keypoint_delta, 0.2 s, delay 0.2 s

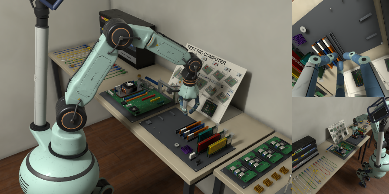R 197 792 1168, 0 100 0, 41 0 91, 17, tips 0 -17 146, 15 9 146, -14 8 146. Base. Camera 891, 0 52 85, 100 0 0

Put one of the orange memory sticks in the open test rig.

R522533474503500503499500495i500500500m500500500 B500500500
